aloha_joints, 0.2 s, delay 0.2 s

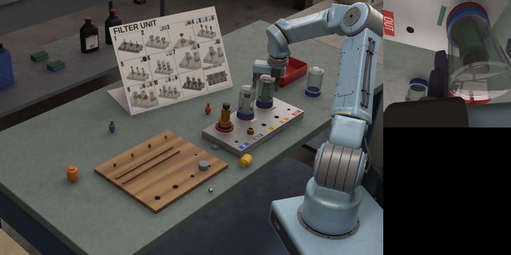R joints 128 46 50 95 -60 69 -143, -5 -538 952, -1 0 -100, 87 -50 -1, 62. Torso joints 511. Base. Camera 802 1040 1918, -26 -80 -55, -96 29 4
[2.227, 0.804, 0.872, 1.651, -1.050, 1.210, -2.503, 0.86, 0.511, 0.000, 0.000, 0.000]

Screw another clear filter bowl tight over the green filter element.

[2.272, 0.876, 0.985, 1.607, -1.177, 1.296, -2.900, 0.61, 0.511, 0.000, 0.000, 0.000]
